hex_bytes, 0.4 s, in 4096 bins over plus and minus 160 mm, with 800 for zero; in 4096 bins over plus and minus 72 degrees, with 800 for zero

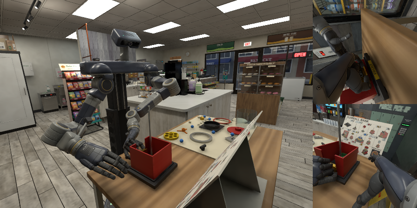R -169 340 467, 46 85 25, 78 -26 -57, 96, tips 15 -33 110, 21 126 110, 4 127 112, -12 127 108, -30 122 87. L -86 377 580, 64 58 -51, 63 0 78, 16, tips 17 -25 107, 17 -67 108, 6 -45 62, -10 -43 56, -22 -42 51. Base. Camera 1314, -1 22 98, 100 4 0

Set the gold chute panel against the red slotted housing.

800800800800800800000800800800800800800800800800800800800800800800804801805800800800DCC80184B81A7F07A7827800800800800800800800800800800800800
